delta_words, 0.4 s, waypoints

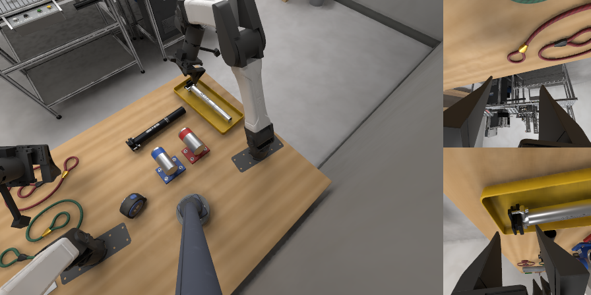R -126 560 592, -37 88 -29, 71 6 -71, 56. L -517 514 166, -18 80 58, -98 -15 -11, 75. Camera 624, 0 90 44, 100 0 0

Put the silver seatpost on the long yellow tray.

R right 19 up 52 away 10 tipaway 3 tipleft 2 open 18 L right 0
